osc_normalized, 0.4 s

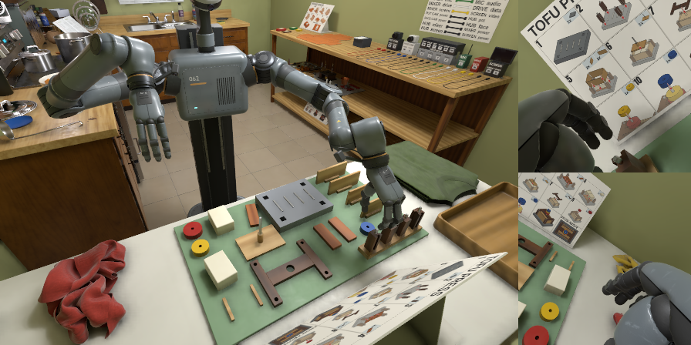R 494 -205 307, 0 0 -100, 100 0 0, 96, tips 17 -13 122, 29 106 123, 6 107 125, -18 107 121. L 768 298 145, 0 0 -100, -99 -16 0, 49, tips 17 -13 124, 26 -79 125, 6 -79 125, -13 -40 66. Camera 1155 -154 672, -76 25 -60, 31 95 0

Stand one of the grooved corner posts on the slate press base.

[0.000, 0.000, 0.000, 0.000, 0.000, 0.000, -1.00, 0.000, 0.000, 0.000, 0.000, 0.000, 0.000, 0.000, 0.000, 0.000, 0.000, 0.000, 0.000, 0.075, 0.018, -0.136, 0.002, 0.007, 0.013, -0.05, 0.000, 0.000, 0.000, 0.000, -0.005, 0.006, 0.000, -0.016, 0.000, 0.000, 0.000, 0.008]
